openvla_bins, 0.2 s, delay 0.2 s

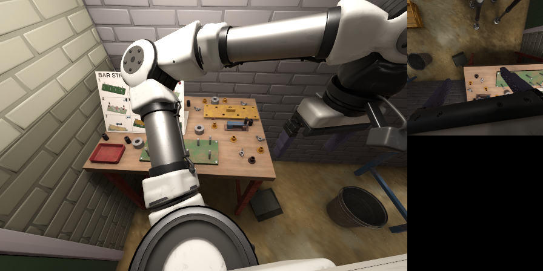R 220 28 330, 0 65 76, -99 10 -9, 110. Base. Camera 628, 0 -65 -76

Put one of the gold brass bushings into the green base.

126 121 134 128 128 128 162 128 128 128
